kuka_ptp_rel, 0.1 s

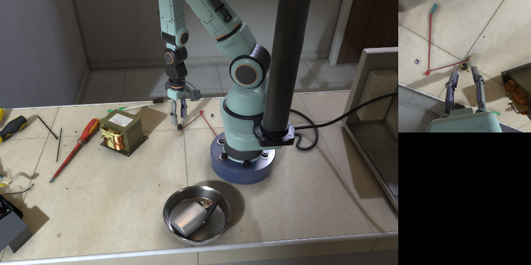R joints 25 36 -24 144 -14 2 -2, 161 -158 44, 0 0 -100, 67 74 0, 30. Camera 162 677 676, -5 -77 -64, -100 8 -1

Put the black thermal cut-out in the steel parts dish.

PTP_REL {A1 -0.44, A2 1.54, A3 -0.48, A4 -0.34, A5 -0.80, A6 -1.03, A7 0.14}
